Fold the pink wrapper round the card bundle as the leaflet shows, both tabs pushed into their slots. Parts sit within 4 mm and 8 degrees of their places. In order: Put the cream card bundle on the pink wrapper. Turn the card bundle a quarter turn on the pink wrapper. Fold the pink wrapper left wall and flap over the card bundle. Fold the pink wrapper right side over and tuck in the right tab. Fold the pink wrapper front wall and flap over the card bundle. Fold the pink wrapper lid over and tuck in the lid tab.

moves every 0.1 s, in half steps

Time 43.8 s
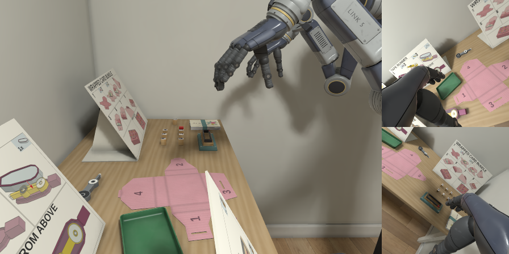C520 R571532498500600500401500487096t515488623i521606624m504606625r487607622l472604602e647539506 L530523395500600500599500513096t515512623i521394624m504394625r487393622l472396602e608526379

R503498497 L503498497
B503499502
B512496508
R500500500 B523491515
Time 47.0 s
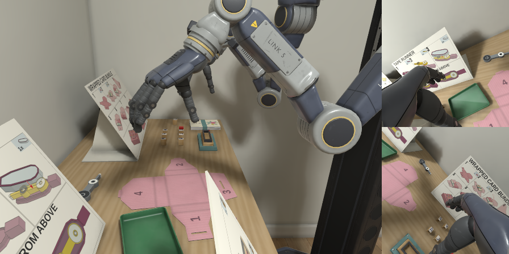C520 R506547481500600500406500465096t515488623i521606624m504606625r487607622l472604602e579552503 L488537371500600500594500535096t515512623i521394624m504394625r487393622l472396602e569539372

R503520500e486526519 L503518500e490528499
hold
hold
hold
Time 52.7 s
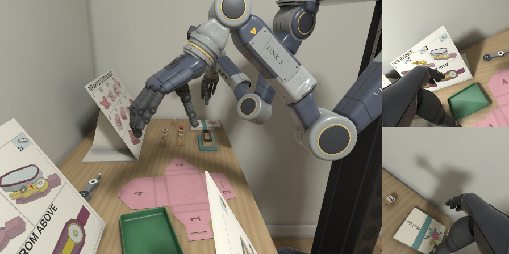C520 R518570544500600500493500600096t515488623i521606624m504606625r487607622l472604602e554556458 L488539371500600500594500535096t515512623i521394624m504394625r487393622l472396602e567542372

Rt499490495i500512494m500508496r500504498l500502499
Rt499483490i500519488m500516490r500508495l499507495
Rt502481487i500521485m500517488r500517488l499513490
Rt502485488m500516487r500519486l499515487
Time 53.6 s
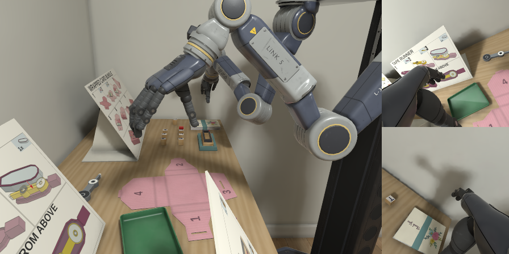C520 R518570544500600500493500600096t514464606i521630607m504630608r487630604l470622587e554556458 L488539371500600500594500535096t515512623i521394624m504394625r487393622l472396602e567542372

Rt501500500 Li497500500m500529496r500518501l500505503
Li495500500m501554477r501547490l503533506
Li495500500m502553460r502563461l507560489
Lm502532455r502545449l507558460
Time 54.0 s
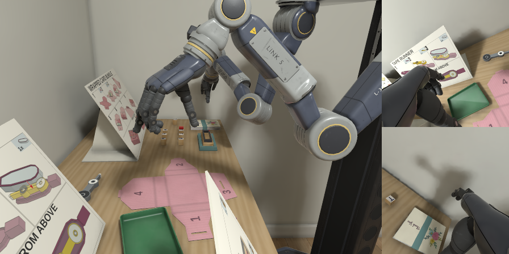C520 R518570544500600500493500600096t515464606i521630607m504631608r487630604l470623586e554556458 L488539371500600500594500535077t515512623i517395624m505446604r488441610l476430608e567542372

Lr501518457l502530454
Lr501502480l501506472
Lm500500496l501499491
Lm500500499r500500498l501500498
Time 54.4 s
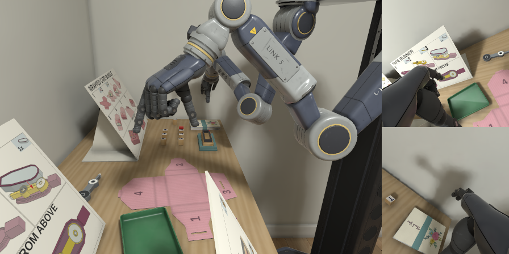C520 R518570544500600500493500600096t515464606i521630607m504631608r487630604l470623586e554556458 L488539371500600500594500535072t515512623i515395624m506456575r490460568l478461564e567542372

Rt500505505i500493506m500492506r500494506l502493507 L504502498500504500500t500494502i500512502l500500496
R503502500t500512510i500488510m500487510r500488510l502489510 L505510497499510502500t500488501i500517498r500500499
R503506500i500487510m500487510l501495505 L510516495497518503500t500489501i500516496
R503510500t500509507i500493505r500490508l500497503 L512522492496528505500t500489499i500512487
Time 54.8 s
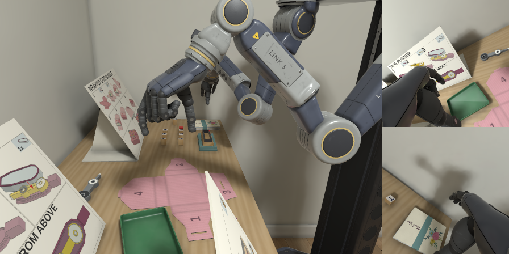C520 R518571544500600500493500600096t515473614i521620616m504620617r487621613l472612597e555556458 L489541370499600499596501528053t515502625i515412623m506456575r490460566l478461560e570544371

R501512498t500506504i500494504m500495504r500496503 L513528490495532506500t500491495i501512485
R503512497t500504502m500497502r500496503 L515530489495534506500t500489489i501511488
R503512500t500499499i500496502m500498501r500498501 L515530492495534506500t500488484i501510495
R503512500t500493495i500499500 L513530490495534506500t500490487i501509499
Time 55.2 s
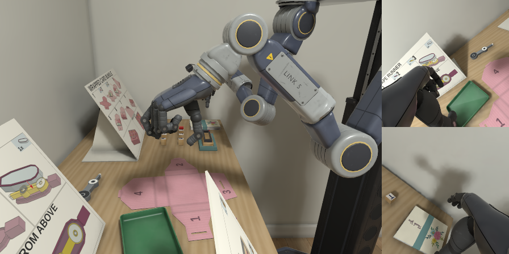C520 R518574544500600500493500600096t515479618i521614620m504615621r487615617l472612597e557557458 L491548368494600495600506502032t516488614i516426608m506456575r490460566l478461560e577550368

R501514498t500499500 L513530490495534506500t501490492i501505500
R503514500t500507503i500498501m500498501 L513530490495534506500t501491497i500504500
R503512500t500518506i500492503m500495501 L515530492495534506500t500497499i500503499
R503512500t500501500i500501500m500501500 L515530492495534506500t500497499i501508497m500500498r500500498l501499498
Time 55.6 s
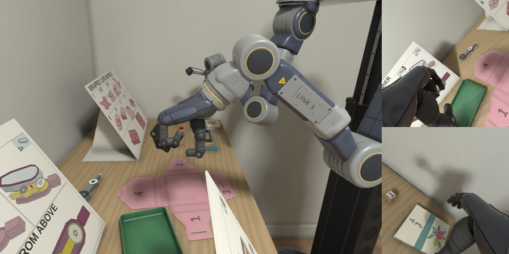C520 R518577544500600500493500600096t515483620i521611621m504612621r487615617l472612597e560558458 L493555366488599493596510475018t516477607i517432608m506456575r490460566l478461560e584554366

R503512500i500503499m500502499 L513530490495534506500i500500499m500500499r500500499l501500500
R501512498t500493498 L513530490496534505500t501496500i500498501m500500501r500500501
R501512498 L513530490496534505500t501496499i500501500m500501500r500500499l501500500
R502512501 L513528490495536506500t501499500i500499501m500500501r500500501l500500501
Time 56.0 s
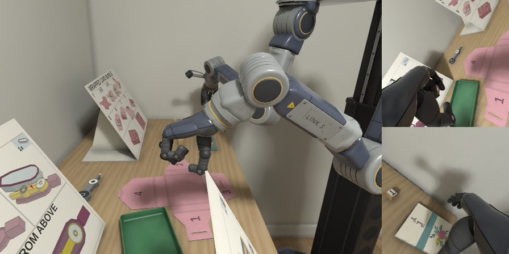C520 R518580544500600500493500600096t515480618i521613620m504614620r487615617l472612597e563559459 L496562364482598493586512450015t517474606i518434607m506457574r490460566l479461559e589556364

R502512501 L513530490493536505500t500499500
R503512500 L515530492493534505500r500500501
R503512500 L515532492495534506500
R503512500 L512534492496532505500
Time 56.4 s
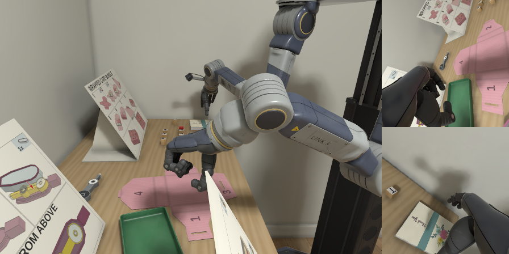C520 R518583544500600500493500600096t515480619i521614620m504614620r487615617l472612597e565559459 L498569362477597494569512429014t517473606i518433608m506456575r490460566l479461560e591556362

R503514500 L511540491496528505500l500500499
R503514500 L508556494496522505500
R501512498 L505574497499514502500
R500512500 L506588500
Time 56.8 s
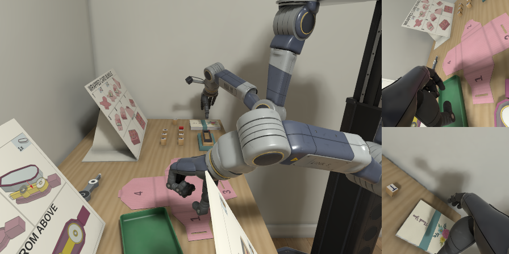C520 R518586544500600500493500600096t515480619i521614620m504614620r487615617l472612597e567560460 L499582361474596496555512418014t517473606i518433608m506456575r490460566l478461559e594557362

R502512501 L504588498
R503508500 L503572500499500502500
R503504500 L503552500
R503502500 L503540500
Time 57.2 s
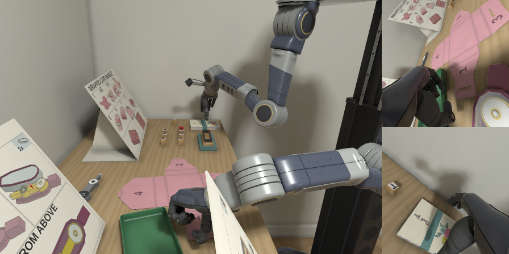C520 R518588544500600500493500600096t515480619i521614620m504614620r487615617l472612597e569560460 L500598361473596496555512417014t517473606i518433608m506456575r490460566l478461559e597559364

L503534500
L502526501
L502518501
hold
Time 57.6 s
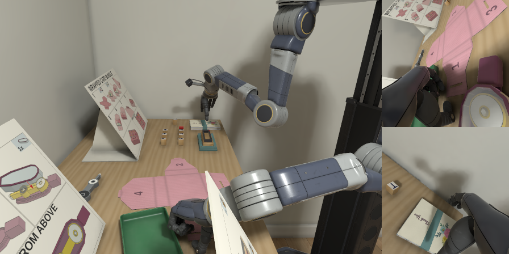C520 R518589544500600500493500600096t515480619i521614620m504614620r487615617l472612597e569560460 L500604361473596496555512417014t517473605i518433608m506456575r490460566l478461559e597559364

L503504500t500501501
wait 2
L501506498t501502502
L501508498
L503508500
hold
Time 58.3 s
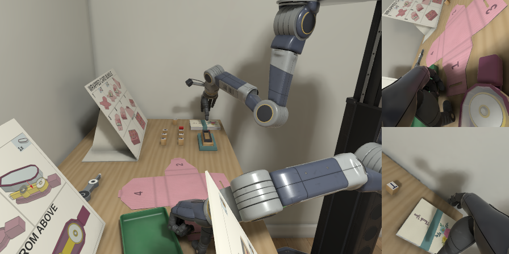C520 R518589544500600500493500600096t515480619i521614620m504614620r487615617l472612597e569560460 L500604361473596495555512417013t517473605i518433608m506456575r490460566l478461559e597559364

Lt501503503
hold
R500500500 Lt500503504
R500510500 L503504500
R500522500 L503502500t500504504
R501534498e513502500 L503502500
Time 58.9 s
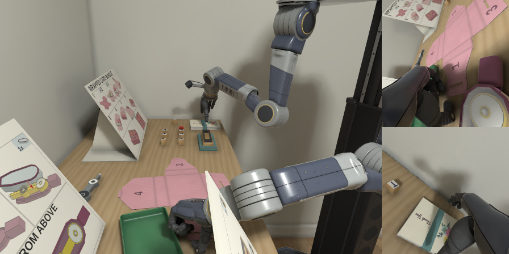C520 R518591544500600500493500600096t515480619i521614620m504614620r487615617l472612597e570561460 L500604361473596496555512417014t517473607i518433608m506456575r490460566l478461559e597559364

R503540500e514502502
R503534500e516502506
R501524498500500500500e513502506
R501512498e506502505 Lt500504501
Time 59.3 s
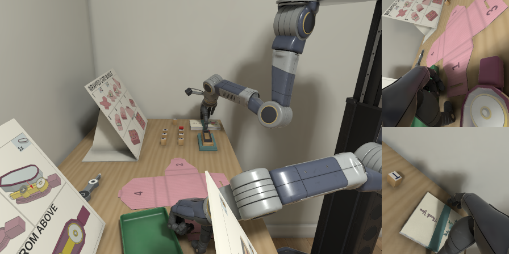C520 R518599544500600500493500600096t515480619i521614620m504614620r487615617l472612597e573561461 L499603361473596496555512417014t517473607i518433608m506456575r490460566l478461559e597559364

hold
R503500500
Rt500504502i500496502m500497502r500496503l500497502
Rt500512506i500489506m500489505r500488505l500491506
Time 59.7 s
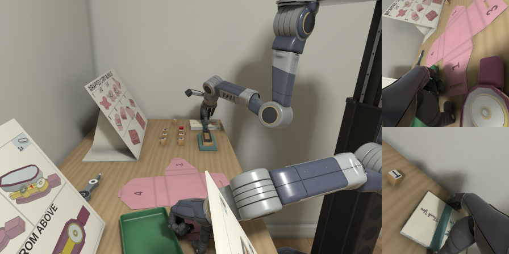C520 R518600544500600500493500600096t515482619i521612621m504613621r487613619l472610598e574561462 L499604361473596496555512417015t517474607i518433608m506456575r490460566l478461559e597559364

Ri500489505m500489504r500488504l500491506
Rt500510504i500491504m500489503r500493502l500492505 Lt500503501
R501498498i500496501m500500501r500497500l500497502
Rt500519503i500492502m500499500
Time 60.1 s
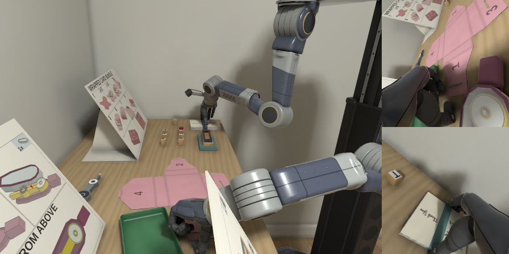C520 R518599545500600500493500600096t515489623i521604625m504604625r488603621l472601604e574561461 L499604361473596496555512417015t517474606i518433608m506456575r490460566l478461559e597559364

Rt501532503i500485503m500496500
Rt501534503i499484504m500494501
R503498500t501534504i499480504m500490501r500494501l500497501
R503492500t501528504i500482503m500492501l500495502
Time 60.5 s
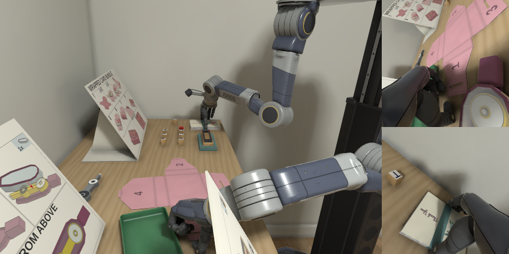C520 R518599544500600500493500600096t515491624i521603625m504602625r487602621l472599605e574561462 L500604361473596496555512417015t517474606i518433608m506456575r490460566l478461559e597559364

R502482501t501526504i500484503
R500466500t500525504i500486503r500495501
R501460498t500529504i500485503 Lt500502501
R503472497t500528504i500486503
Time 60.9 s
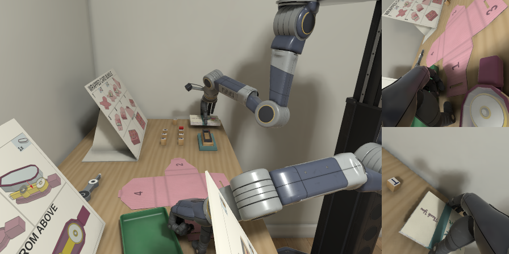C520 R518593544500600500493500600096t516491624i521603625m504602625r487602621l472597606e570561460 L500604361473596496555512417015t517474606i518433608m506456575r490460566l478461559e597559364

Rt499526504m500494501
Rt499524504i500487503r500496501
Ri500487502m500494500
Rt499523503
Rt499523504i500488502r500497501 Lt500502501
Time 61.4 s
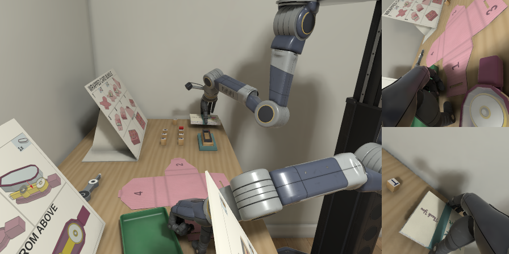C520 R518592544500600500493500600096t515490624i521602625m504602625r487602622l472597606e570561460 L500604361473596496555512417015t517474606i518433608m506456575r490460566l478461559e597559364

R499486492t499521504i500489503m500495501 L503502503
R497466479500498500500t499520504i500490503 L502504510t500501501
R494452458500496500500t499519503i500490502r500497500 L504506520t500501500
R491448434500494500500 L508506528t501500500
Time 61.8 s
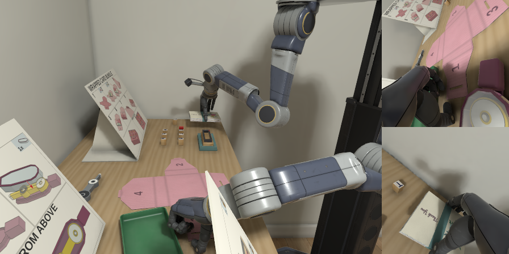C520 R517586539500600500492500600096t515490624i521603625m504602625r487602622l472597606e571561459 L499604363473596496555512417016t516475606i518433608m506456575r490460566l478461559e598559365

R491458413500494500500t499521504i500488502 L513504537501502498500t502500500
R490474399498494499500r501496501e561508521 L519504545501504498500t502499500
R491486394498492499500t500519503i500490502e560506538 L521504549500504500500
R492492393498492499500t500521504e546506550 L519502551500504500500t502500500
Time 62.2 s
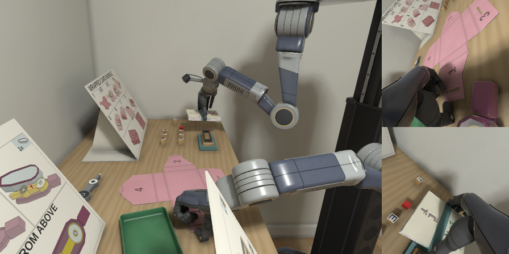C520 R514580518500600501486499599096t514490624i521602625m504602626r488602622l472597606e584562465 L502604372473596496554511416014t516474605i518433608m506456575r490460566l478461559e601560367

R490492392498494499500t500520503 L516502546
R489494390497494500500r500497501 L513502535502502501500t502501501
R487498389497494500500t500519503i500491502 L509500521
R486504390498494499500t500517503 L508498507t502500501
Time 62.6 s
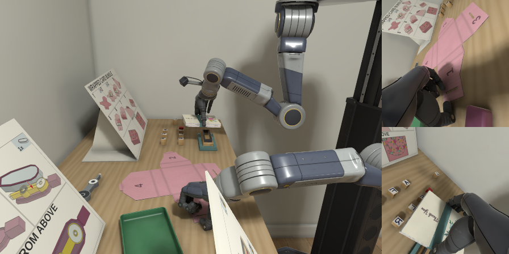C520 R511578494500600500481500598096t515491624i521602625m504602626r488602622l472597606e586562465 L504604379473596497552512415015t517474605i518433608m506456575r490460566l478461559e604561369

R482506392500494500500t500516503i500492502m500496500r500498500e495486432 L507492498501502498500
R481508394500492500500t500514503e495484432 L507482495503502497500
R479510395498492499500t500513503i500493502e494480427 L507478498504502493500t500500501
R479510395497492500500r500497501e493476428 L510484501506504487500t499500501
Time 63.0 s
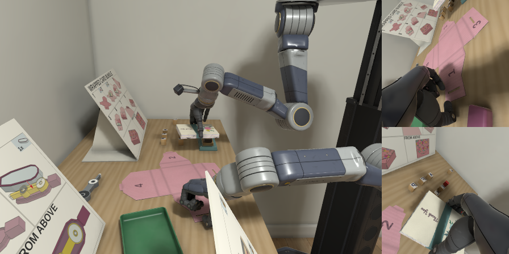C520 R506580471500600500476500597096t515490624i521602625m504602625r488602621l472597606e585559450 L506601379476597499551512415014t519474606i518433608m506456575r490460566l478461559e603561369

R478510394499494502500t500513503e492474435 L513490503510506482500
R478510394500494500500t500514503 L515496505513508479500t499500500
R479510395500492500500t499516504i500492502r500498500 L512498505511508481500
R479510395499492502500 L510498503507506485500
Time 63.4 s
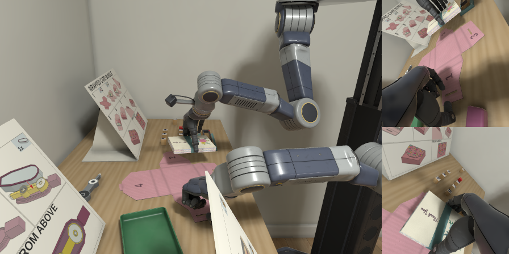C520 R501583447500600500471500596096t515490624i521603625m504602625r488602622l472597606e583553437 L509600380490599508548511413014t518474607i518433608m506456575r490460566l478461559e598559366

R480516404499494502500t499517504 L509498502505504491500
R484526415499496502500t500519504i500490502m500495501r500497501
R490536438497496500500t500518504r500496501
R495542469
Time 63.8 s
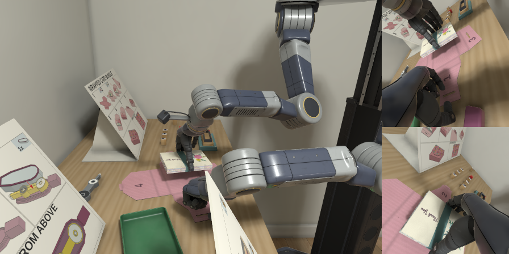C520 R497588429500600500468500595096t515490624i521603625m504602625r488602622l472597606e579548429 L510600380495599510547512413014t518474606i518433608m506456575r490460566l478461559e596559366

R498536493i500491502r500497501
hold
R503502503500500500500
hold
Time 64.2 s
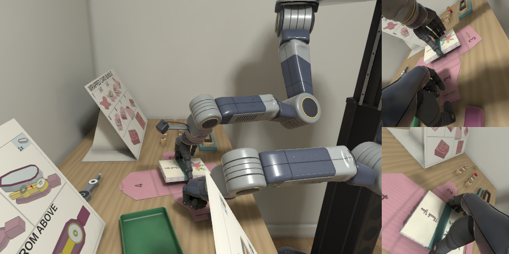C520 R496594427500600500467500595096t515490624i521602625m504602626r488602622l472597606e579549430 L510600380494599510547511413014t518474606i518433608m506456575r490460566l478461559e596559366

hold
hold
hold
R502498504 L502500504
R500498506
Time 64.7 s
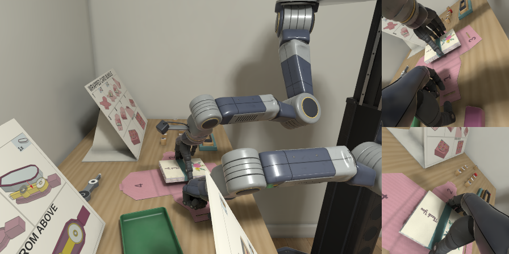C520 R496594427500600500467500595096t515491624i521602625m504602626r488602622l472597606e579549430 L510600380494599510547511413014t518474606i518433608m506456575r490460566l478461559e596559366

hold
hold
hold
R498514496
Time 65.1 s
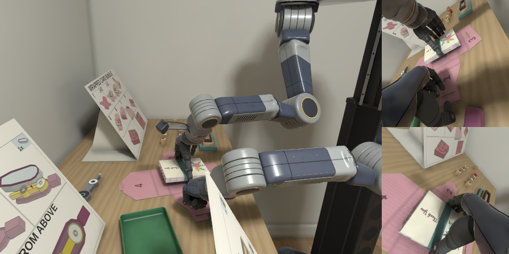C520 R496594427500600500467500595096t515491624i521602625m504602626r488602622l472597606e579549430 L510600380494599510547511413014t518474606i518433608m506456575r490460566l478461559e596559366

R495526493500502500500
R497522497
R499512502e498496496
R502508501
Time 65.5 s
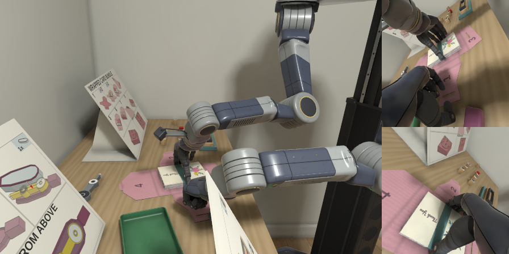C520 R495598426500600499468501595096t514491624i521602625m504602626r488602622l472597606e577548430 L510600380494599510547511413014t518474606i518433608m506456575r490460566l478461559e596559366

R502510501t501513503i500494501m500496500r500499500l501499501
Rt500504501i500498500m500499500l500500501
Rt500499500i500501500m500501500r500501500l500501500
Rt500499500i500500501m500502501r500502500l500502499
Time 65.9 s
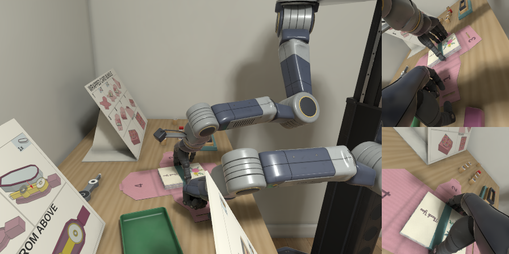C520 R495599426501600499468501595096t514489623i521603624m504603625r488603622l472596607e577548430 L510600380494599510547511413014t518474606i518433608m506456575r490460566l478461559e596559366

Rt500498499i500503500m500503500r500503500l500504498
Rt500497499i500503499m500504499r500504499l500505498
Rt501493496i500510495m500509496r500507497l500510495
Ri500510495m500507497r500507497l500510494
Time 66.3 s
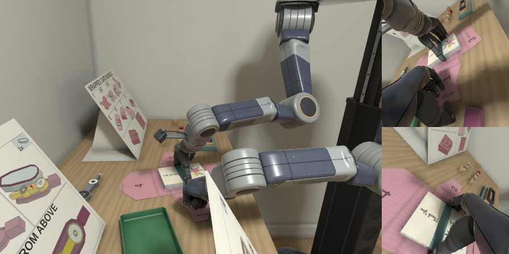C520 R495599426500600500468500595096t514485622i521607624m504608624r487607621l472602604e577548430 L510600380494599510547511413014t518474606i518433608m506456575r490460566l478461559e596559366

Rt501497498i500511494m500504498
Ri500505497
Rl500503498
Ri500502499
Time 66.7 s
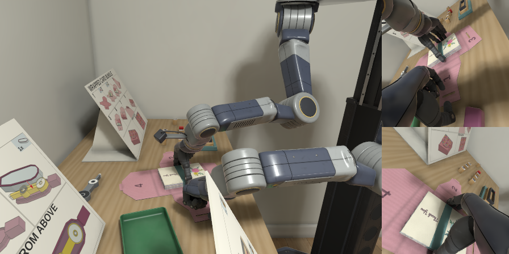C520 R495599426500600500468500595096t515482620i521611622m504612622r487612619l472609599e577548430 L510600380494599510547511413014t518474606i518433608m506456575r490460566l478461559e596559366

Rl500501499
hold
R502496501
R502486501i500502499
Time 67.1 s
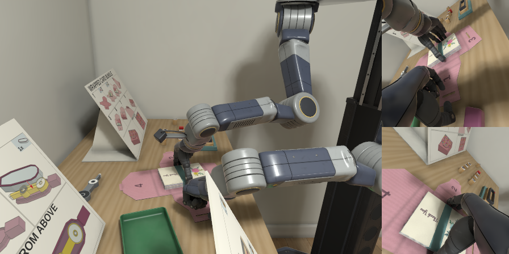C520 R495599426500600500468500595096t515482620i521612621m504612622r487612619l472610598e577548430 L510600380494599510547511413014t518474606i518433608m506456575r490460566l478461559e596559366

R502470501t500498498i500502498m500503498r500503498l500503498
R502450501t500497498i500503497
R503434500i500503497r500503498
R502420501i500504497
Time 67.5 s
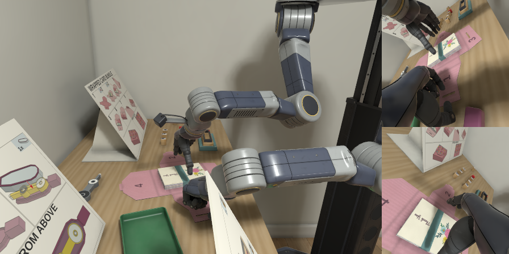C520 R495587426500600500468500595096t515479618i521611622m504615621r487615617l472613596e578547428 L510600380494599510547511413014t518474606i518433608m506456575r490460566l478461559e596559366

R502420501i500503497
R502450501i501503497e497484482
R502484501i501504497
Ri501504497
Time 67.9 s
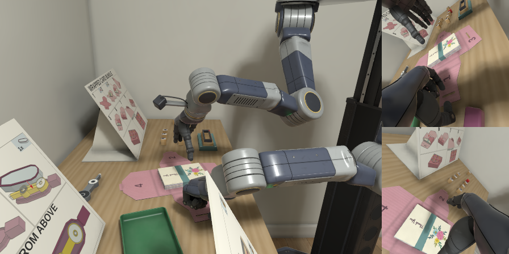C520 R495578426500600500468500595096t515479618i521611622m504615621r487616617l472613596e577544425 L510600380494599510547511413014t518474606i518433608m506456575r490460566l478461559e596559366

Ri500504497 L502498501
Ri500504497
Ri500504497
Ri500504497
R498498499498498499500i500504497
R494496495496494499500i500504497
R489494488493488496500i500504497e485502503
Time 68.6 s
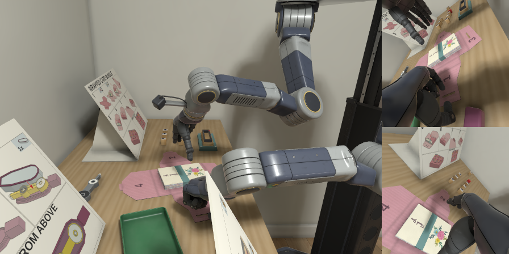C520 R495578425501600499467501594096t515479618i521611622m504615621r487616617l472613596e577544424 L510600380494599510547511413014t518474606i518433608m506456575r490460566l478461559e596559366

R485490484490484494500i500504497e476502506
R480488480485480493500i500504497e471500506
R475484473484474491500i501504497e468500507
R472480471484468491500i501503497e462500507
